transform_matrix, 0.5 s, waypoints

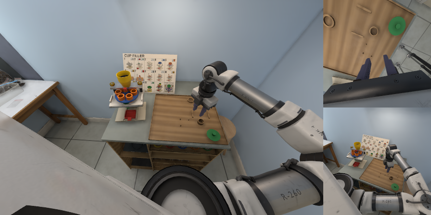R 651 8 971, 0 1 -100, -56 -83 -1, 36. Base. Camera 242 33 1400, 61 28 -74, 41 -91 0
matrix: 0.832 -0.555 0.004 0.651 -0.555 -0.832 0.006 0.008 0.000 -0.007 -1.000 0.971; gripper: 0.036
base: 0.000 0.000 0.000

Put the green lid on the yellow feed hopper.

matrix: 0.846 -0.533 0.001 0.652 -0.533 -0.846 0.002 -0.120 0.000 -0.002 -1.000 0.865
